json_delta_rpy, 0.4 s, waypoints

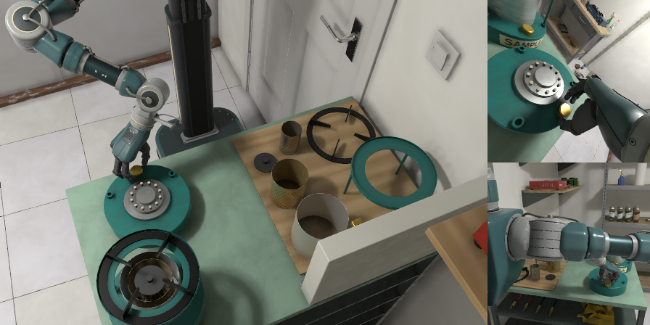R 473 -341 83, 0 -1 -100, 44 -90 1, 41, tips 15 19 124, 23 74 125, 6 75 125, -10 40 65, -22 39 59. Base. Camera 1228 -382 1212, -50 23 -84, 38 92 3

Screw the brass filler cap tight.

{"arm": {"position": {"x": -0.5, "y": -0.8, "z": -0.2}, "rotation": {"roll": 0.5, "pitch": 0.3, "yaw": 47.9}, "grip": 0.43, "thumb": {"thumb_x": 0.2, "thumb_y": -0.3, "thumb_z": 0.0}, "middle": {"middle_x": 0.0, "middle_y": -0.5, "middle_z": 0.0}, "ring": {"ring_x": 0.0, "ring_y": 0.1, "ring_z": 1.2}, "little": {"little_x": 0.2, "little_y": 0.0, "little_z": 0.1}}, "base": {"forward": 0.0, "left": 0.1, "turn_left": 0.0}}
